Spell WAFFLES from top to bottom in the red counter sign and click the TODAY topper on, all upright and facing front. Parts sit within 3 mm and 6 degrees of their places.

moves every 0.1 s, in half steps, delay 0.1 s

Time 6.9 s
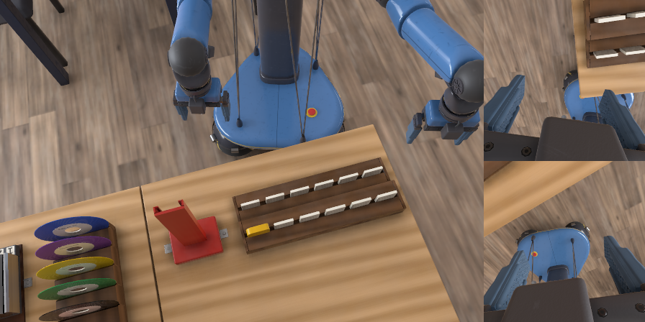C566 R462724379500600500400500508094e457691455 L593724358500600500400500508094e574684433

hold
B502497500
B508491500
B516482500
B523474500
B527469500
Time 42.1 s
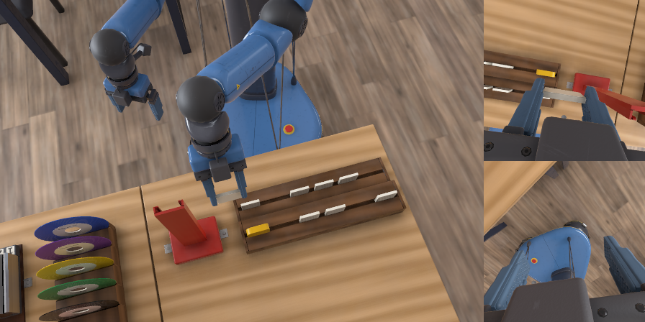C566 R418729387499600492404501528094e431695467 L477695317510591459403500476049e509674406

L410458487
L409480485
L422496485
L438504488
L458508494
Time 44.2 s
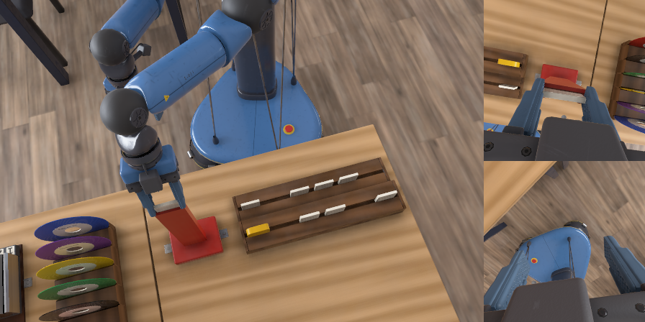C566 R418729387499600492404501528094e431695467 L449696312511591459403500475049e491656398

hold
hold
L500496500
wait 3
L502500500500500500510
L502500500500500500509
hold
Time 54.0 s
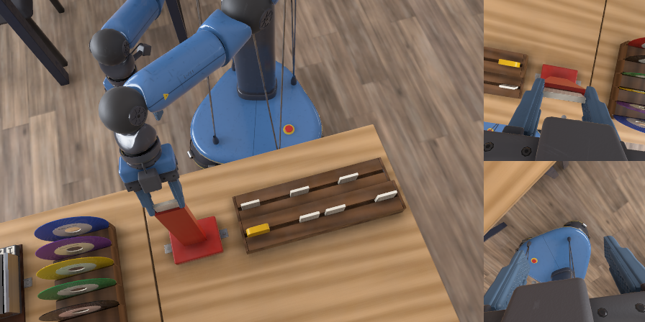C566 R418729387499600492404501528094e431695467 L449695312511591459403500475049e491655398

L500504500
L500500500
hold
hold
L500498500500500500510
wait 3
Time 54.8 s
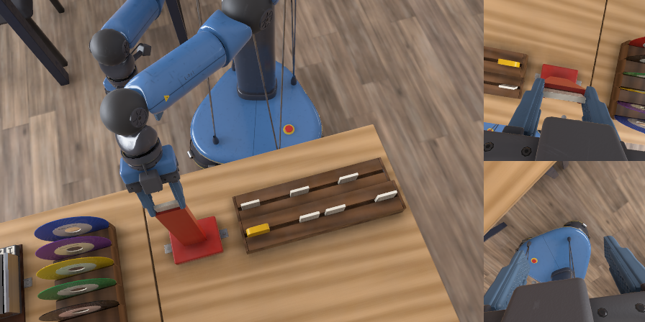C566 R418729387499600492404501528094e431695467 L449696312511591459403500475049e491656398

hold
hold
L501496506
L499488516
L516484529
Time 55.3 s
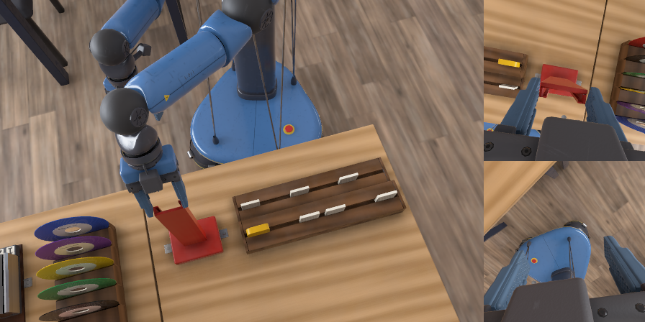C566 R418729387499600492404501528094e431695467 L449695313511591459403500475059e491656398

L547486540
L574494542
L589506539
L593524535
L590542531
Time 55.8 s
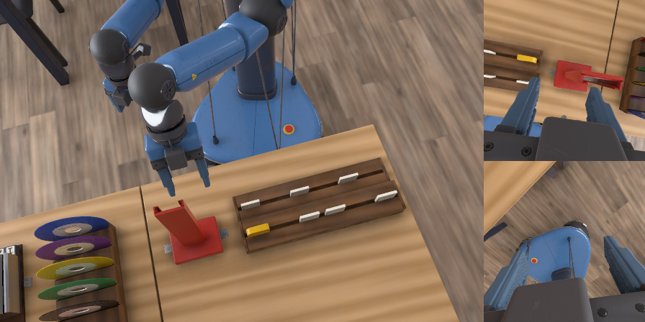C566 R418729387499600492404501528094e431695467 L462693323510591459403500476059e501670406

L582556531
L571566531
L565572530
L561576529
L558580527
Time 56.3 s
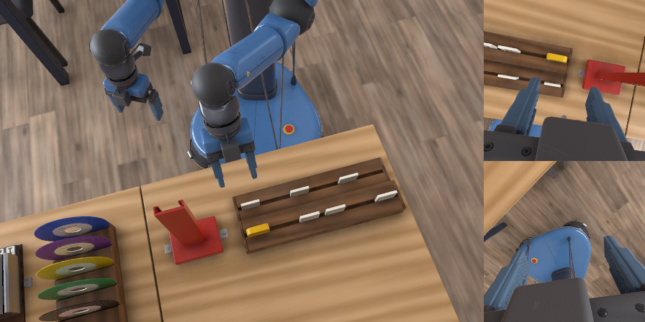C566 R418729387499600492404501528094e431695467 L484709331510591459403500475059e516684420

L558580527
L558580527
L558580527
L556580528
L556580528
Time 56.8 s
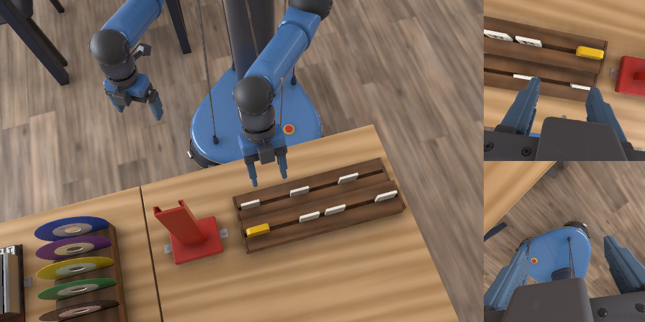C566 R418729387499600492404501528094e431695467 L500731339510591459403500475059e527692435

L556576524
L551572520
L542564516
L531554512
L520540506
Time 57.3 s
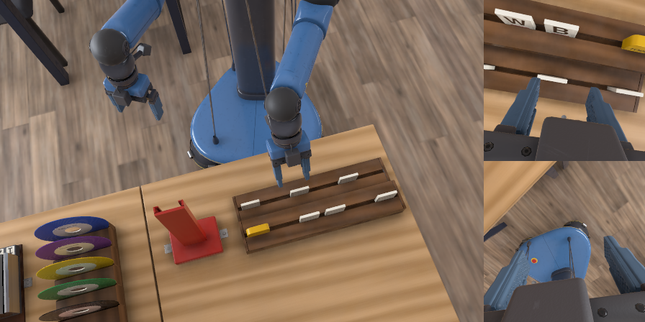C566 R418729387499600492404501528094e431695467 L515752345510591459403500475059e534695445

L510526500
L506514499
hold
L500500500
hold
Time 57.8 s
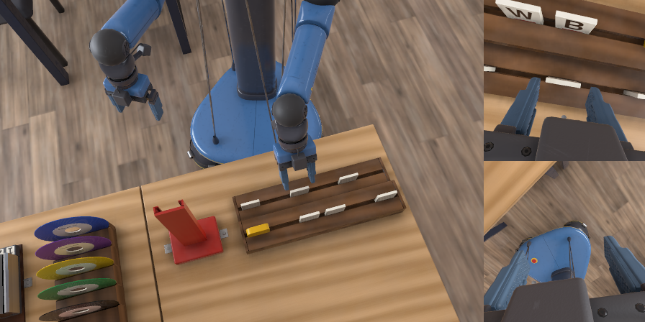C566 R418729387499600492404501528094e431695467 L518759346511591459403500475059e534695446

hold
L501506496
L502514491500502500500
L504524489
L504530489
L502530491
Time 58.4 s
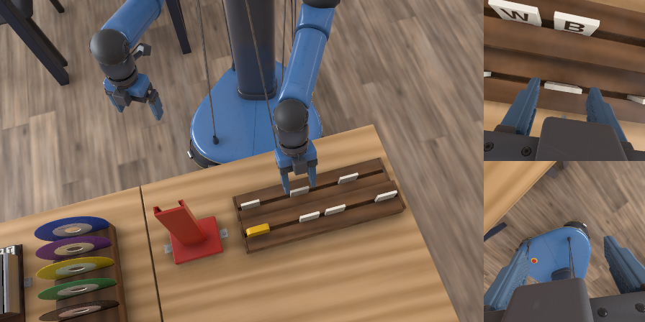C566 R418729387499600492404501528094e431695467 L518763344510591459403500476059e534694444

L501524496
L502516498
L500508498
hold
L500500500
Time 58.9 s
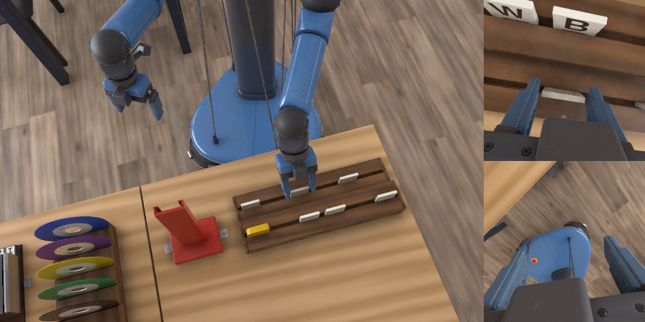C566 R418729387499600492404501528094e431695467 L518768343510591459403500476059e533694441

L500500500500500500481
hold
hold
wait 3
L500498500
L500488500
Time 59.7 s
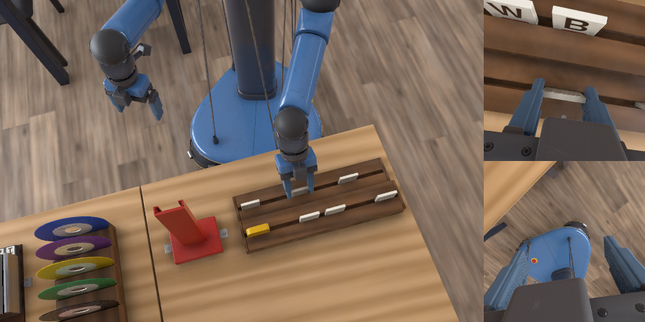C566 R418729387499600492404501528094e431695467 L518768343510591459403500476049e533694441

L500474500
L498452500
L493432497
L480418492
L466410484
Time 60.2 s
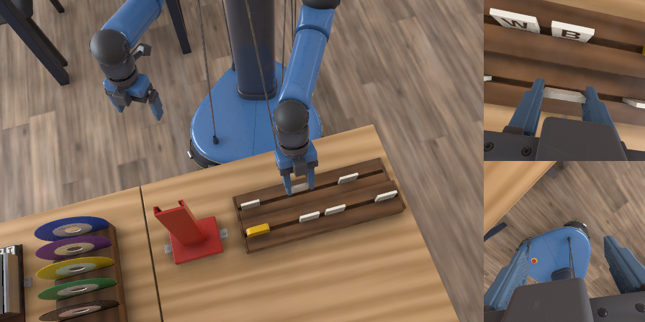C566 R418729387499600492404501528094e431695467 L518758342510591459403500476049e534694443

L457410478
L450414473
L446418474
L444418474
L444418474
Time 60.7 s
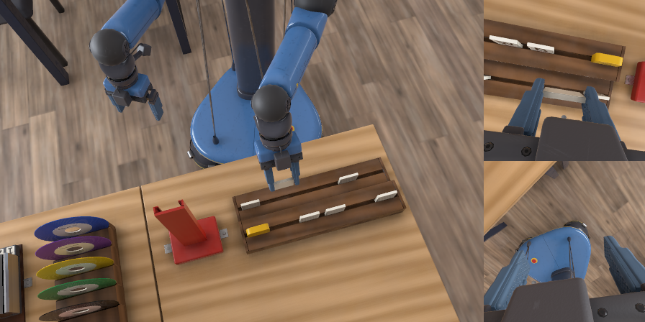C566 R418729387499600492404501528094e431695467 L506734336510591459403500476049e529692434

L444418472
L444418472
L444418474
L444418474
L442418473
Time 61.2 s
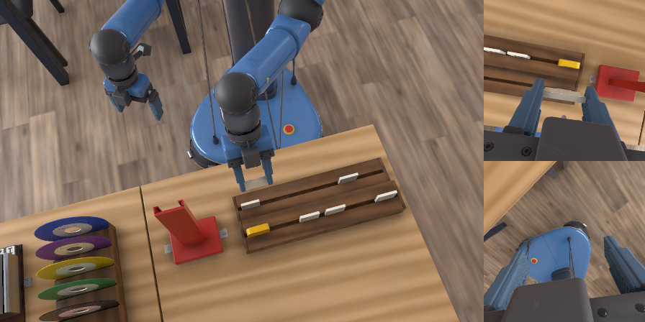C566 R418729387499600492404501528094e431695467 L490711329510591459403500476049e518685420

L439422471
L433430470
L422442469
L416456468
L415474470
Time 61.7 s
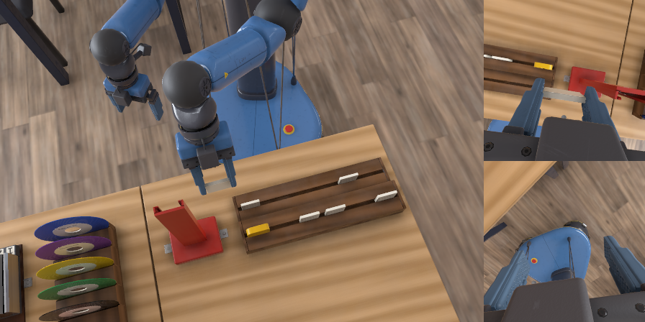C566 R418729387499600492404501528094e431695467 L472691321511591459403500476049e505671405

L419490471
L432502477
L448508484
L465508491
L480504494
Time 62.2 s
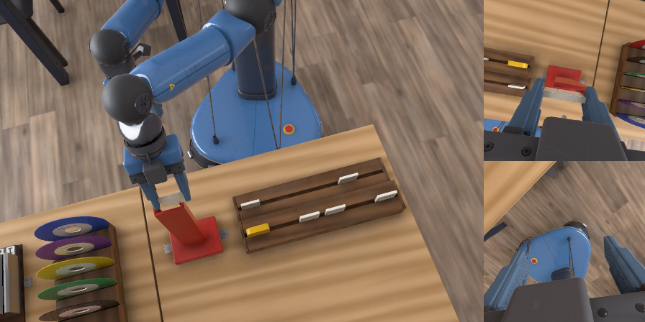C566 R418729387499600492404501528094e431695467 L451688313511591459403501476049e492656398

L491502498
hold
L500500500
hold
L500500500
L500504500
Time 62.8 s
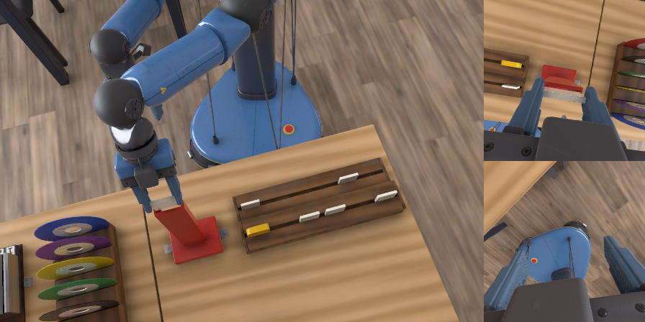C566 R418729387499600492404501528094e431695467 L449689312510591459403500476049e491654397

L500510500500498500500
L500516500
L500518500
L500518502
L502522500
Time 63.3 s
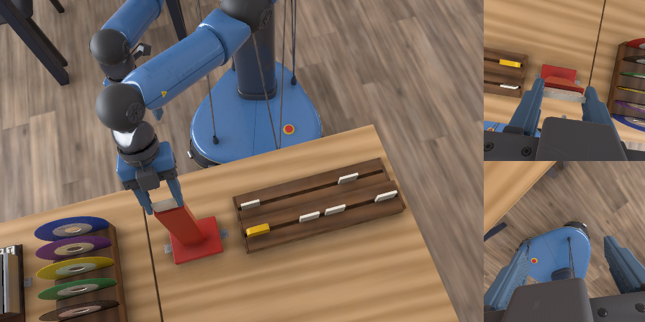C566 R418729387499600492404501528094e431695467 L448692312510591459403500475049e491655398

L502520498
L500508498
L500502500
hold
hold
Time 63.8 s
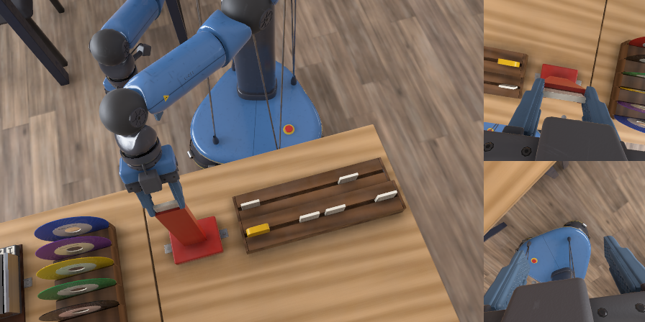C566 R418729387499600492404501528094e431695467 L449696312511591459403500475049e491656398

hold
L500500500500500500510
hold
hold
hold
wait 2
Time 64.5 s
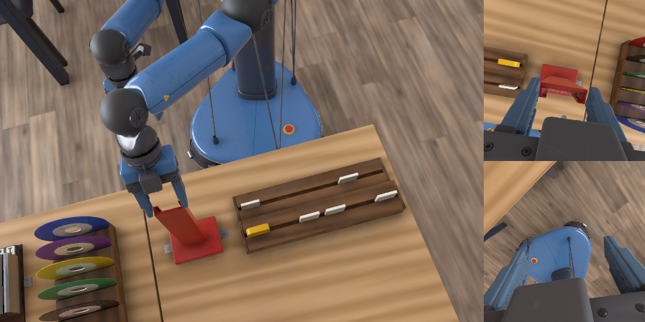C566 R418729387499600492404501528094e431695467 L449696312511591459403500475059e491656398

L501494506
L502486518
L518484531
L553486540
L582496543
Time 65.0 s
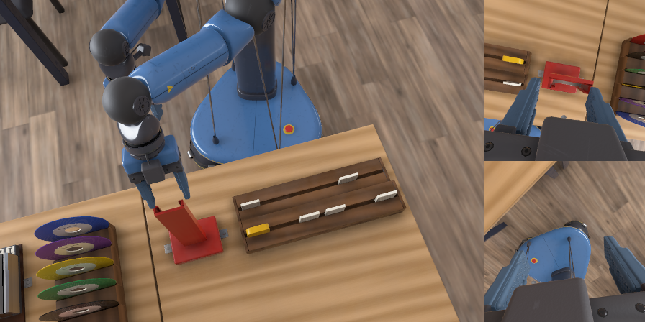C566 R418729387499600492404501528094e431695467 L452693317510591459403500475059e493659401

L597508538
L604524528
L602540521
L595552516
L588558513
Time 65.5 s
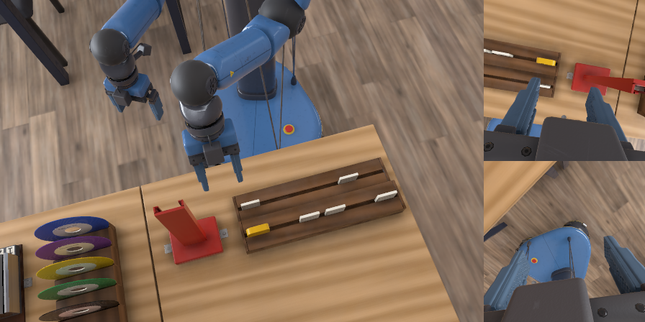C566 R418729387499600492404501528094e431695467 L478699326510591459403500476059e508677411

L585564510
L585568508
L583570508
L583568508
L583568508
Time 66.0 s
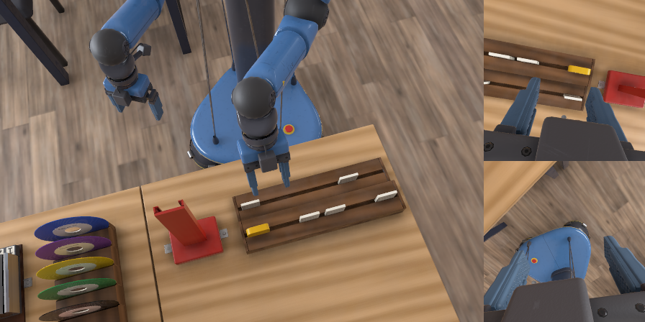C566 R418729387499600492404501528094e431695467 L502717329510591459403500475059e523687422

L581568506
L583570506
L581570508
L579568507
L574566504
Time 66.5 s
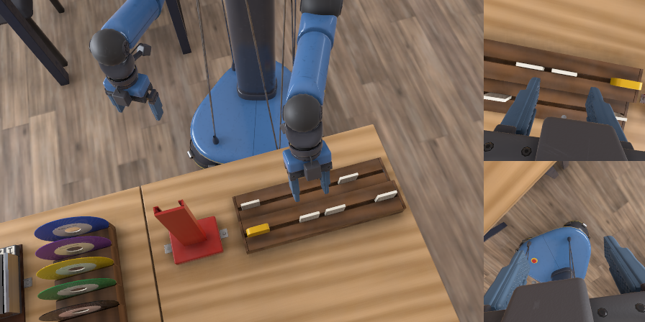C566 R418729387499600492404501528094e431695467 L525737331510591459403500475059e533692432

L564560502
L549552500
L530538498
L516524497
L505512497
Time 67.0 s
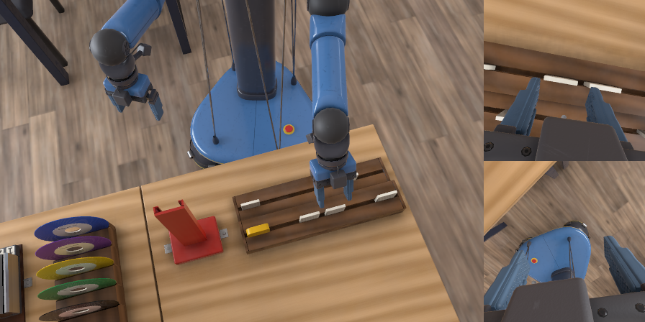C566 R418729387499600492404501528094e431695467 L538751331510591459403500475059e537693435

L502504500
hold
hold
L504506497
L505514493
L504524491
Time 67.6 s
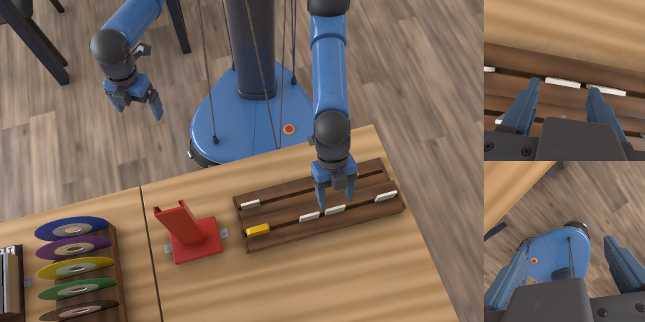C566 R418729387499600492404501528094e431695467 L539753330511591459403500475059e537692434

L504532489
L504530491
L503524493
L502516498
L500508498
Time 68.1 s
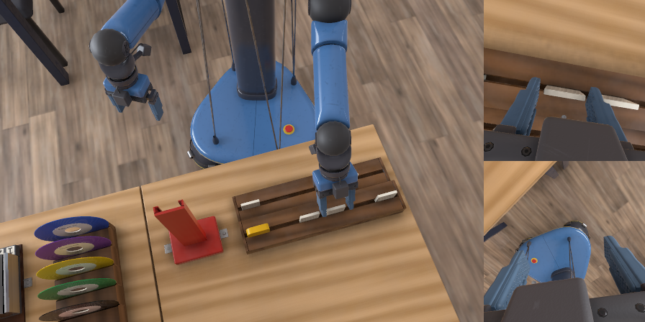C566 R418729387499600492404501528094e431695467 L540761328511591459403500475059e537691430

hold
L500500500
L500500500500502500481
hold
hold
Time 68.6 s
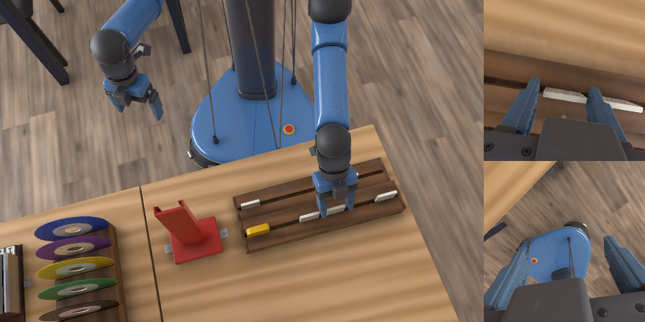C566 R418729387499600492404501528094e431695467 L540762328510591459403500476059e537691430

hold
hold
hold
L500498500
L500488500
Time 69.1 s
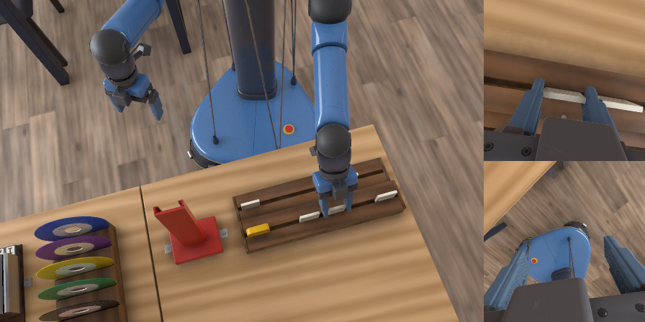C566 R418729387499600492404501528094e431695467 L540762328510591459403500476049e537691430

L498472500
L494448501
L488426500
L469414496
L447412492
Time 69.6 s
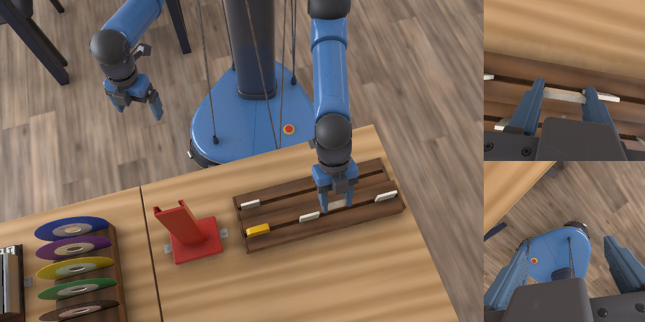C566 R418729387499600492404501528094e431695467 L538748327510591459403500476049e537692431

L433418489
L424424489
L422426487
L422426487
L422426489
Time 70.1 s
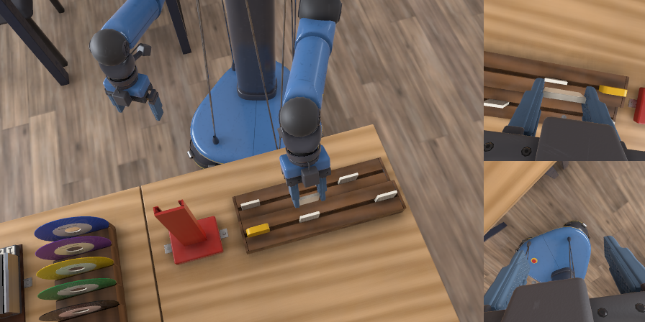C566 R418729387499600492404501528094e431695467 L518726324511591459403500476049e531689425

L422426489
L420428489
L420428487
L420428487
L420428489
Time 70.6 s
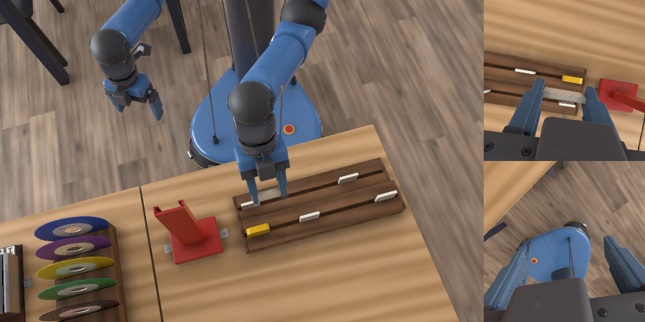C566 R418729387499600492404501528094e431695467 L496706321510591459403500476049e521683414

L418430490
L414436488
L409448485
L403462483
L401478483
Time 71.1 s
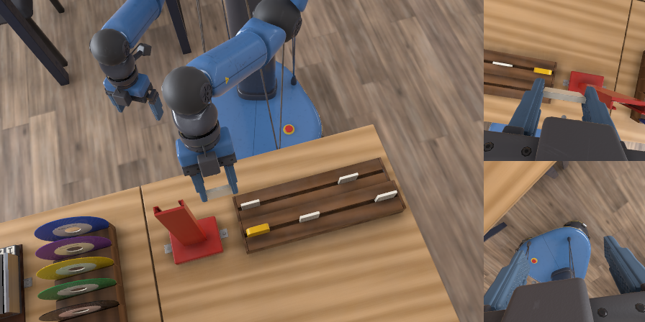C566 R418729387499600492404501528094e431695467 L472689317511591459403501476049e506670403

L407492484
L424502487
L441506489
L462508493
L479506496
